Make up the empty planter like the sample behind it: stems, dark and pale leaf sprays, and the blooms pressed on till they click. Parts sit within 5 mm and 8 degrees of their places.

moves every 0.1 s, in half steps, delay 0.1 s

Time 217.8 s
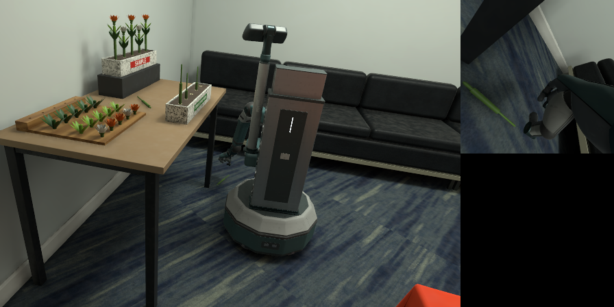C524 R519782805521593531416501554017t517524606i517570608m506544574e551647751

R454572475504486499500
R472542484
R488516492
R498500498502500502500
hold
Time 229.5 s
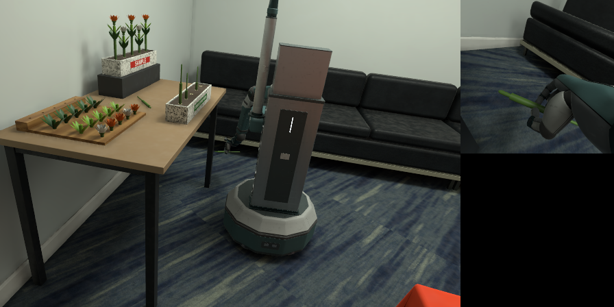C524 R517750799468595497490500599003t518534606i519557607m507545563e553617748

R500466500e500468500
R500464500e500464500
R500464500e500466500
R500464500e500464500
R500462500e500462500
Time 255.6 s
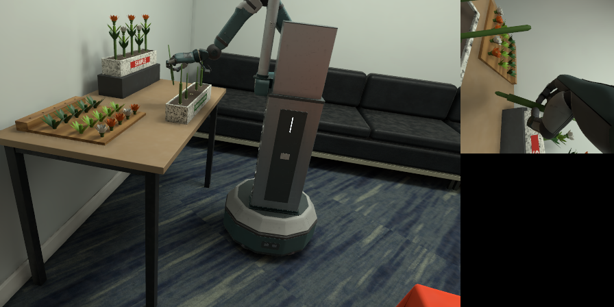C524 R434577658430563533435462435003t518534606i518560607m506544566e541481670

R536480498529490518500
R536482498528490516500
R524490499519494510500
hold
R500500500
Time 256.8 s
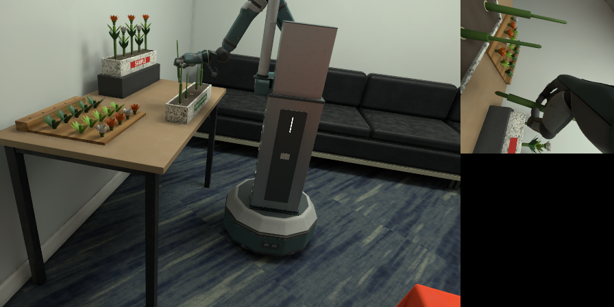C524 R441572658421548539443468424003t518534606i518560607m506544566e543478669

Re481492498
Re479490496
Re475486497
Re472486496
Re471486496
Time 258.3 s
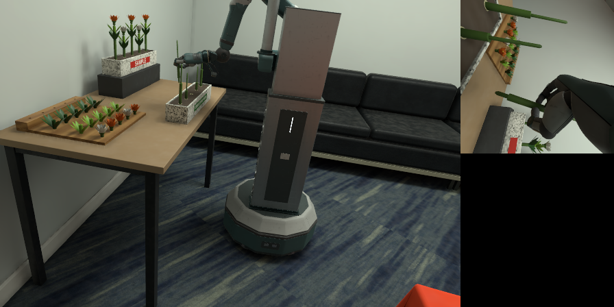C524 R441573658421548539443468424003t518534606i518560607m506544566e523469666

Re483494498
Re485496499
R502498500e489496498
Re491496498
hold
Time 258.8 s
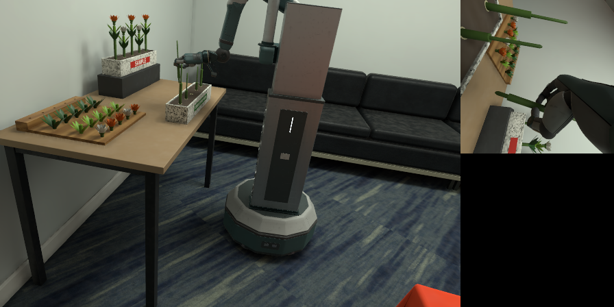C524 R441573658421548539443468424003t518534606i518560607m506544566e520468665

R500498500e496498499
hold
hold
hold
hold
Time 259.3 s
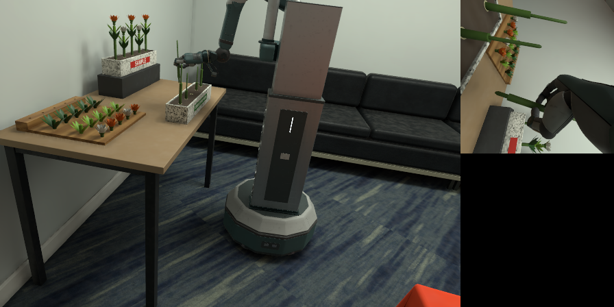C524 R441573658421548539443468424003t518534606i518560607m506544566e519467665

R520502500505498503500
R540504497510496508500
R553508497517494511500
R553512497521494514500
R549514497519494514500
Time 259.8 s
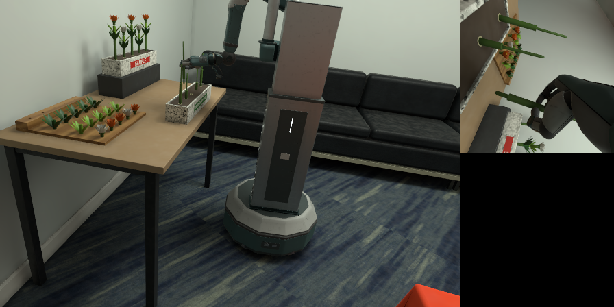C524 R450574658417538540448473419003t518534606i518560607m506544566e518470663

R543514499517494511500
R534512499512496508500
R527510500507498505500
R516508500
R508504500
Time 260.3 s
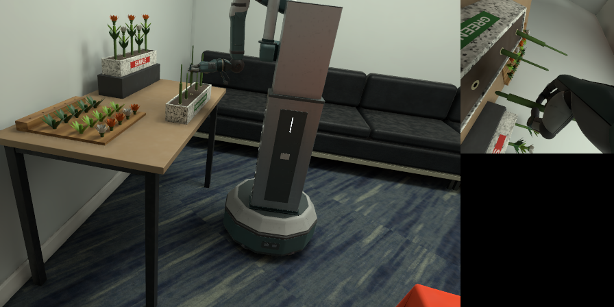C524 R458576657413529541452478415003t518534606i518560607m506544566e516475662

R504502499
hold
hold
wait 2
R502516500
R502530500500500498500
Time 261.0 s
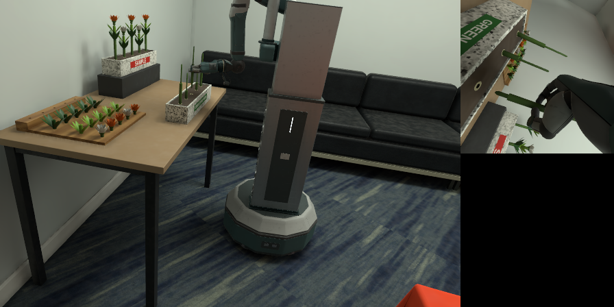C524 R459577657413529540453478415003t518534606i518560607m506544566e516476662

R502536500
R502532500
R502528500
R500522500
R500520500
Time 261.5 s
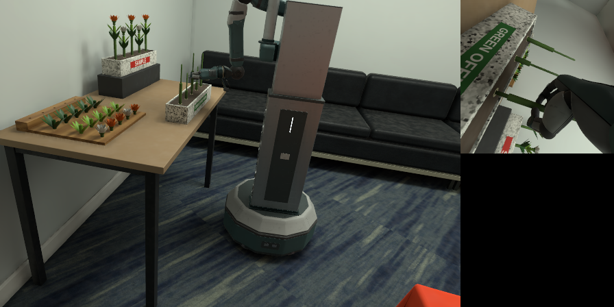C524 R459586657414530540452478415003t518534606i518560607m506544566e513484661

R500518500
hold
hold
hold
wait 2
R500510500t499501500i500499500
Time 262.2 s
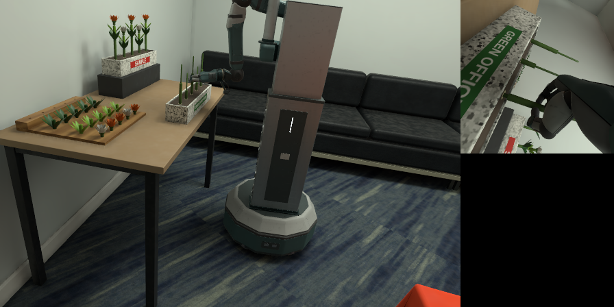C524 R459589657414530540452478415003t518534606i518560607m506544566e512487661

R500518500t500499500i500499500
R500514500t500498500i500502500
R502506500t500496500i499504500
Rt499490500i498511499m500500502
Rt499490502i499510500m500500505
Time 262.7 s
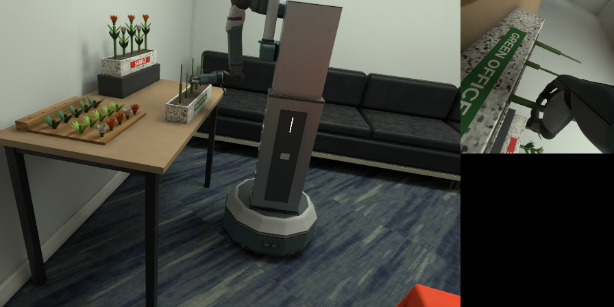C524 R459591657414530540452478415006t518532606i518561608m506544567e512489661

Rt499493501m500500506
Rt500498500
Rm500500503
hold
hold
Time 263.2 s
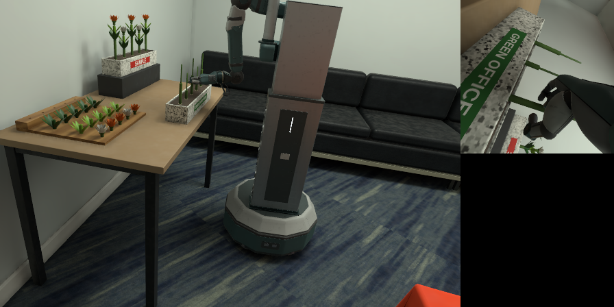C524 R459591657414530540452478415020t517523607i517571608m506544573e512490661

hold
hold
R502500500
R516500497502498500500
R532500495
R542498497500498500500
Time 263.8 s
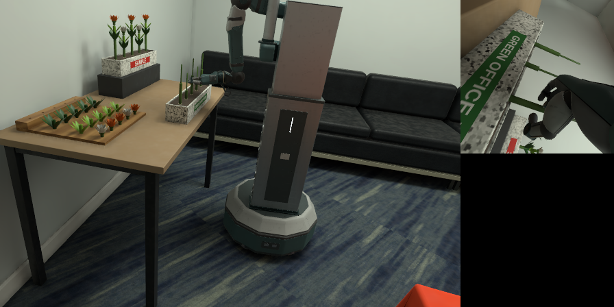C524 R462591657413530540453479414020t517523606i517571608m506544574e512490660

R546500502
R540500506
R534500505500500500500
R521500504
hold
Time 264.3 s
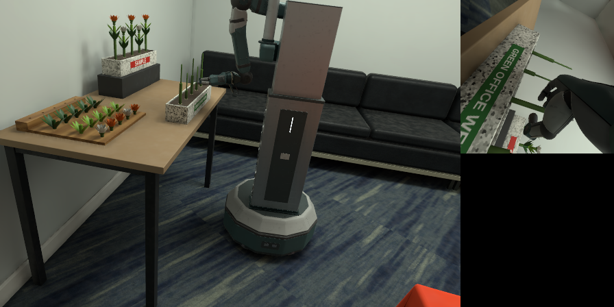C524 R471591657413530539454478414020t517523606i517571608m506544574e512491659

hold
hold
hold
R507498515495504495500
R513496532489510488500
R521494549482514482500
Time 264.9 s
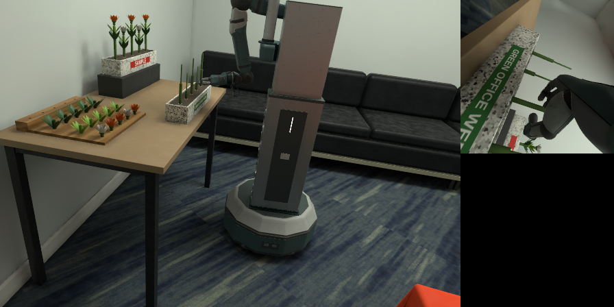C524 R472591660415533540452478415020t517523606i517571608m506544574e512489661

R523492558479520478500
R524490562477522478500
R524490564477524478500
R524488564477524480500
R522486563477526480500
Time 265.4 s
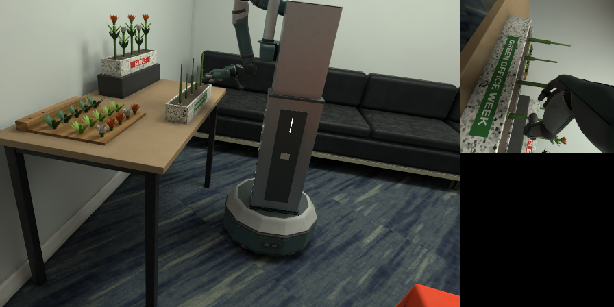C524 R479590675431557545433473431020t517523606i517571608m506544574e514477673

R518486562478526482500
R518486562476528483500
R516484562476528485500
R514482564478528484500
R514482564479528486500
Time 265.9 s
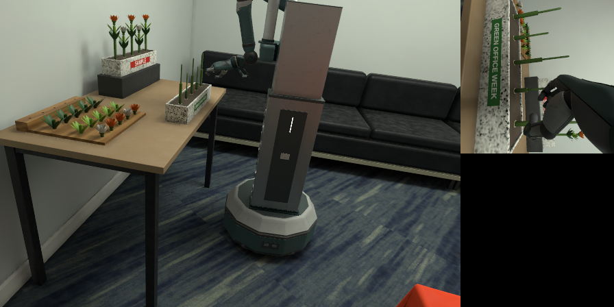C524 R484587689450574545416472453020t517523606i517571608m506544574e519467683

R514480564479530486500
R515478566479530488500
R515478568479532488500
R519478568479532488500
R521476569479532490500
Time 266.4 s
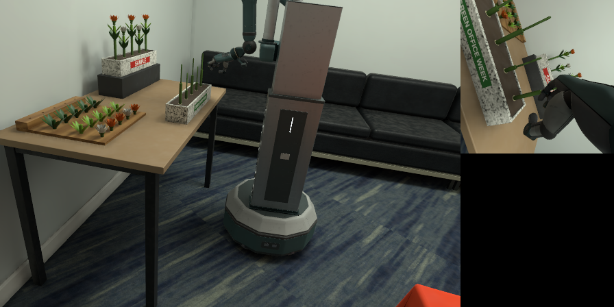C524 R489582707473588538404477485020t517523606i517571608m506544574e532451695

R524474571482532492500
R526472570482532492500
R530470571482534494500
R534470572482534494500
R539470573482534494500
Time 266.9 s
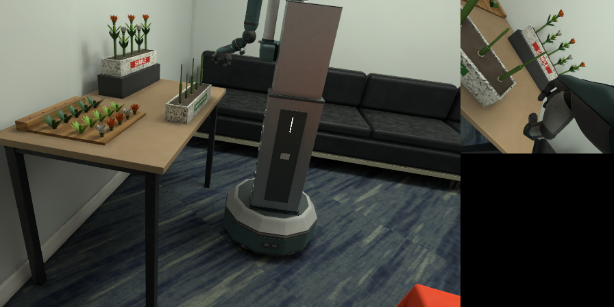C524 R495576722488595529402484514020t517523606i517571608m506544574e542443701

R541468577483536496500
R546466578485536495500
R550464577485536497500
R556462578487536497500
R565460580487536499500
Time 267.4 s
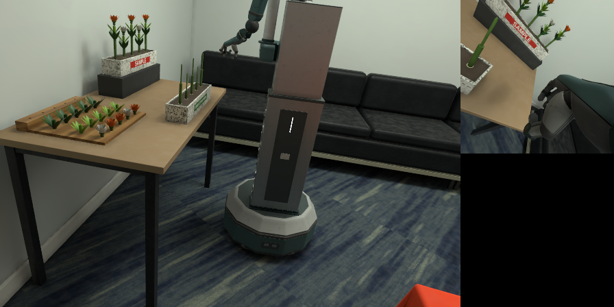C524 R507567742500599514414493550020t517523606i517571608m506544574e560434705

R571458581489536498500
R577458581491536498500
R583458578494534499500
R586458575496534499500
R592460572498532498500
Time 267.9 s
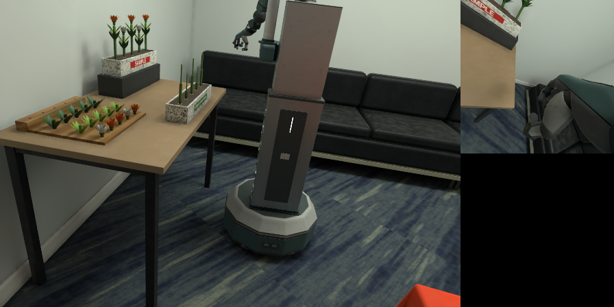C524 R525556761504600504434499575020t517523606i517571608m506544574e574428704

R595464567500530498500
R600466562500528500500
R603466559502528500500
R606470554502528500500
R609474550500528498500
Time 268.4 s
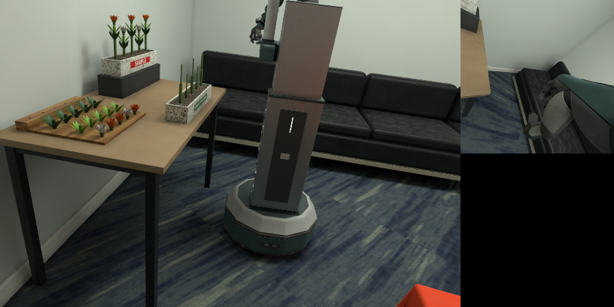C524 R549547777504600502457500590020t517523606i517571608m506544574e585425701

R612478543500528498500
R615480538502528500500
R614486532502528500500
R608490525500526498500
R586496518500520498500
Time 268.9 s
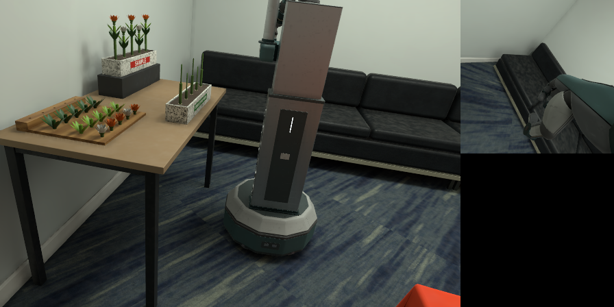C524 R576542787504600501481500598020t517523606i517571608m506544574e591425700

R562498511502514498500
R534500505
hold
hold
R502500500500500500500
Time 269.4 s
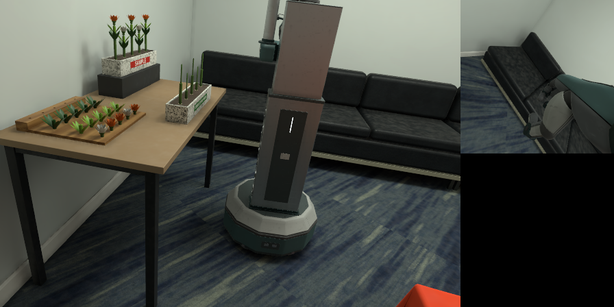C524 R587541789505600500490500599020t517523606i517571608m506544574e593425700

hold
B497500499
B491500496
B483500493
B476500491
B470500489
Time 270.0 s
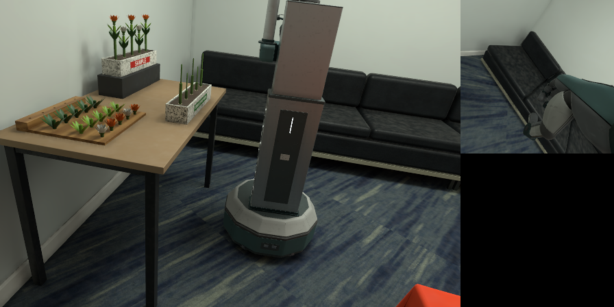C524 R588542786505600500491500600020t517523606i517571608m506544574e593425696

B464500486
B458501483
B452501481
B447501481
R500500498 B442501480
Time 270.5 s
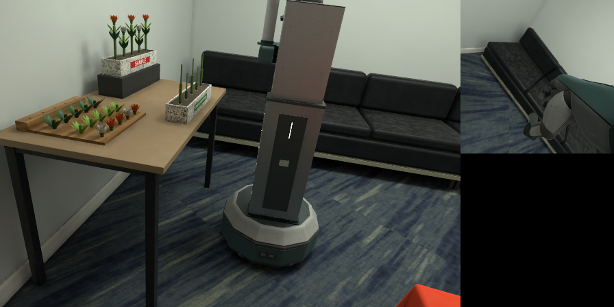C524 R593541763505600500497500600020t517523606i517571608m506544574e592425671

B437501477
R502500498 B434502475
B431502474
B429502475
B426502475
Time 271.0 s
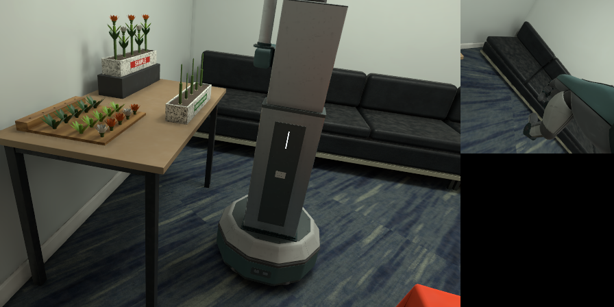C524 R598542729505600499505500600020t517523606i517571608m506544574e589425636

B425502473
B425502473
B425502473
B425502472
B426502473
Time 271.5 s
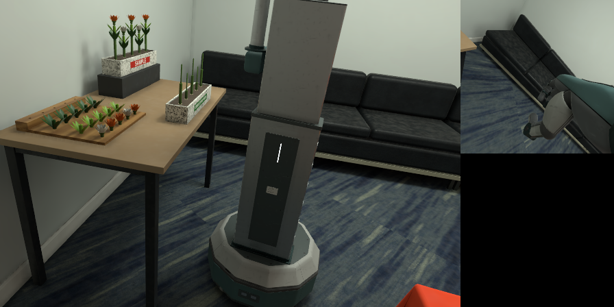C524 R599542689505600499515500599020t517523606i517571608m506544574e581425598

B428502474
B431502475
B434502476
B438501478
B442501480
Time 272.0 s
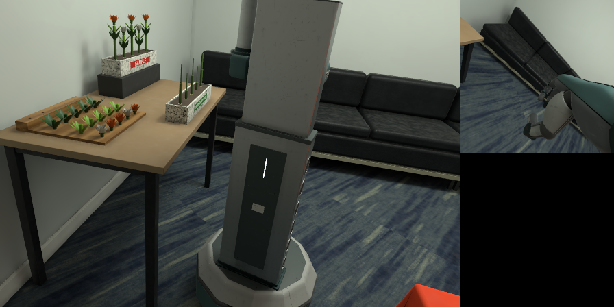C524 R597542652505600499525500597020t517523606i517571608m506544574e571425563

B447501480
B452501481
R500500502 B458501485
B464501487
B470501490
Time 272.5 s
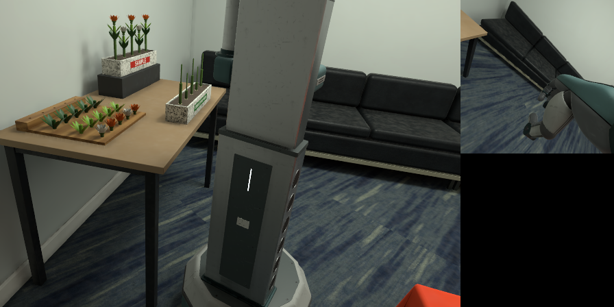C524 R594541626505600498531500595020t517523606i517571608m506544574e562425541

B476500492
B483500495
B490500496
hold
B500500502
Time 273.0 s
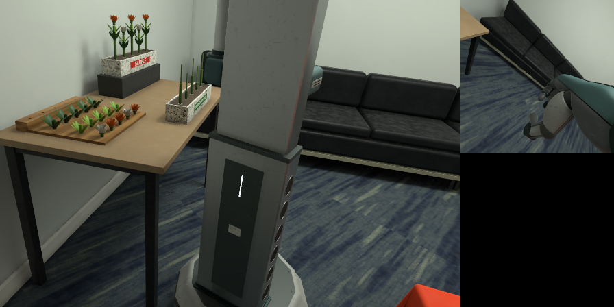C524 R591541617505600498533500594020t517523606i517571608m506544574e559425534

B502500509
B502500517
B503500524
B504500530
R500500500 B506501537
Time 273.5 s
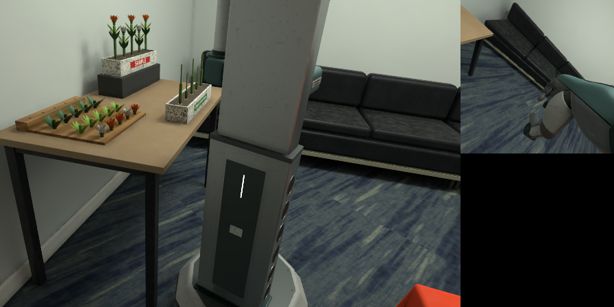C524 R585541620505600498528500596020t517523606i517571608m506544574e557425536

B506501543
R498500500 B507501549
B507501554
B508501559
B509501564
